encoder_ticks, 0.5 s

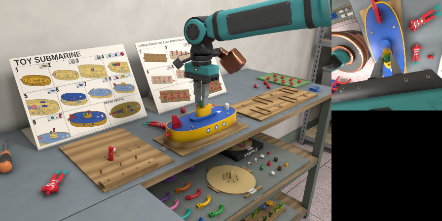R joints 9 2 101 1 80 99, 655 -88 120, -5 2 -100, 95 -31 -5, 20. Base. Camera 255 755 460, 50 -78 -38, -84 -54 -1
2146,2070,3200,2054,2955,3177,20,0,0,2048

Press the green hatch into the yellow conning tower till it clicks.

2145,2059,3223,2051,2908,3178,0,0,0,2048
